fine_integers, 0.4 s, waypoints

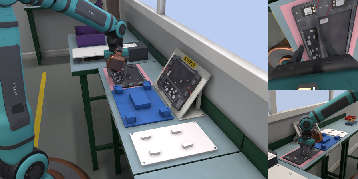R 567 253 10, 0 0 -100, 97 -25 0, 68. Camera 100 -768 525, 42 77 -48, 87 -49 -3
56718,25283,976,-24837,-19189,30,6846

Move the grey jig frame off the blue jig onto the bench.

56711,25295,2303,-24822,-19198,-4,6856
